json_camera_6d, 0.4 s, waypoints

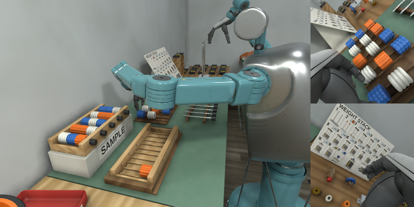R 379 -369 1195, 7 93 37, -80 -18 58, 96, tips 15 -12 123, 21 106 124, 4 106 125. L -75 10 982, 7 93 37, -33 37 -87, 28, tips 15 -17 124, 15 -77 126, 6 -44 74. Base. Camera 447, -7 -93 -37
{"right": {"position": [0.379, -0.369, 1.195], "rotation": [-0.599, 0.337, -0.727, -0.798, -0.176, 0.576], "gripper": 0.096, "thumb": [0.015, -0.012, 0.123], "index": [0.021, 0.106, 0.124], "middle": [0.004, 0.106, 0.125]}, "left": {"position": [-0.075, 0.010, 0.982], "rotation": [0.941, 0.064, -0.333, -0.332, 0.374, -0.866], "gripper": 0.028, "thumb": [0.015, -0.017, 0.124], "index": [0.015, -0.077, 0.126], "middle": [0.006, -0.044, 0.074]}, "base": [0.000, 0.000, 0.000]}

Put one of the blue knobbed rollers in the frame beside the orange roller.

{"right": {"position": [0.379, -0.369, 1.195], "rotation": [-0.599, 0.337, -0.726, -0.798, -0.176, 0.577], "gripper": 0.096, "thumb": [0.015, -0.012, 0.123], "index": [0.021, 0.106, 0.124], "middle": [0.004, 0.106, 0.125]}, "left": {"position": [-0.072, 0.044, 0.993], "rotation": [0.941, 0.074, -0.329, -0.332, 0.371, -0.867], "gripper": 0.028, "thumb": [0.016, -0.017, 0.124], "index": [0.015, -0.077, 0.126], "middle": [0.006, -0.044, 0.074]}, "base": [0.000, 0.000, 0.000]}
